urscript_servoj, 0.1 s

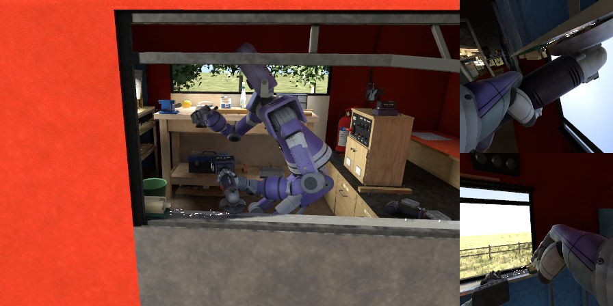R joints 61 44 -12 121 107 -54 3, 453 -63 997, -14 83 -54, 66 49 57, 0, tips 21 44 80, 18 48 125, 6 43 74, -10 40 66. L joints 8 29 -26 117 65 66 140, 379 271 848, 34 38 86, -93 -2 37, 0, tips 18 -41 117, 23 -68 122, 4 -30 96, -8 -31 95. Torso joints 298. Base. Camera 549 1499 1293, -15 -95 -28, -99 15 1
servoj([1.0717, 0.7607, -0.2065, 2.1108, 1.8731, -0.9454, 0.0445]) # right
rq_move(255) # right
set_thumb([0.021, 0.044, 0.080]) # right
set_index([0.018, 0.048, 0.125]) # right
set_middle([0.006, 0.043, 0.074]) # right
set_ring([-0.010, 0.040, 0.066]) # right
servoj([0.1369, 0.5113, -0.4479, 2.0417, 1.1295, 1.1444, 2.4480]) # left
rq_move(255) # left
set_thumb([0.018, -0.041, 0.117]) # left
set_index([0.023, -0.068, 0.122]) # left
set_middle([0.004, -0.030, 0.096]) # left
set_ring([-0.008, -0.031, 0.095]) # left
set_torso([0.298])
set_base([0.000, 0.000, 0.0000])

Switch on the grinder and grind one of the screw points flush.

servoj([1.0688, 0.7618, -0.2040, 2.1124, 1.8747, -0.9452, 0.0432]) # right
set_index([0.017, 0.048, 0.125]) # right
servoj([0.1316, 0.5069, -0.4434, 2.0703, 1.1543, 1.1320, 2.4450]) # left
set_thumb([0.020, -0.063, 0.107]) # left
set_index([0.023, -0.063, 0.122]) # left
set_middle([0.003, -0.026, 0.091]) # left
set_ring([-0.006, -0.026, 0.091]) # left
set_base([0.000, 0.000, -0.0001])
